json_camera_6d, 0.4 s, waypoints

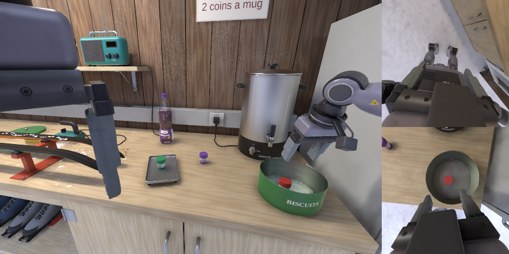R 315 80 472, -3 77 64, 100 -2 6, 70. L -117 56 121, 0 94 34, 83 -19 52, 94. Camera 418, 0 -94 -34
{"right": {"position": [0.315, 0.080, 0.472], "rotation": [-0.056, -0.636, 0.769, 0.998, -0.016, 0.059], "gripper": 0.070}, "left": {"position": [-0.117, 0.056, 0.121], "rotation": [-0.558, -0.284, 0.780, 0.830, -0.194, 0.523], "gripper": 0.094}}

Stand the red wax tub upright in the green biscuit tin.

{"done": true}
